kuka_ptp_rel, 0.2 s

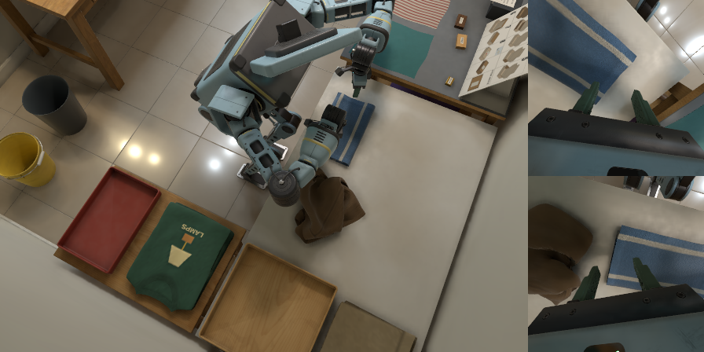R joints 133 40 -89 128 100 -92 63, 392 -136 98, 0 -1 -100, -44 90 -1, 59. L joints 129 42 -83 130 -82 95 -66, 388 148 100, 1 -1 -100, -44 90 -1, 58. Torso joints 296. Base. Camera 548 -854 1543, -20 31 -93, 89 46 -4

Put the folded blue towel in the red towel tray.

R: PTP_REL {A1 0.04, A2 -0.14, A3 -0.64, A4 -0.84, A5 -0.79, A6 0.33, A7 6.92}
L: PTP_REL {A1 0.33, A2 -0.07, A3 -0.97, A4 -1.44, A5 -0.22, A6 -0.59, A7 -9.03}
